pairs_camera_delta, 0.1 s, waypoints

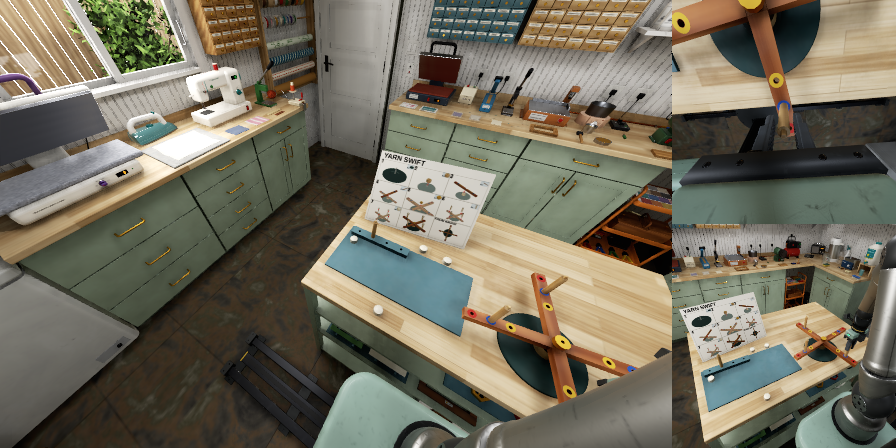R 530 383 446, 0 68 73, 85 38 -36, 25. Base. Camera 728, 0 -68 -73

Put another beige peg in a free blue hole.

position x=+0 y=+0 z=+0 rotation rx=-0.1 ry=+0.1 rz=+0.1 grip=+11 | base forward=+0 left=+0 turn_left=+0.0
